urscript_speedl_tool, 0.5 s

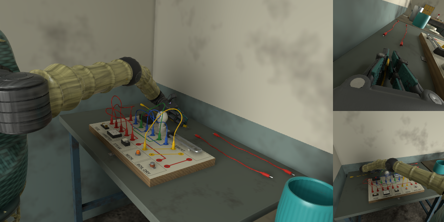R 113 536 1412, 67 36 -65, -70 0 -72, 11. Base. Camera 566, 2 33 95, 100 -5 0

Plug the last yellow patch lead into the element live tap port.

speedl(in_tool([0.048, 0.004, -0.013, 0.00, -0.01, 0.00]), a=5)
rq_move(255)
set_base([0.000, 0.000, 0.000])
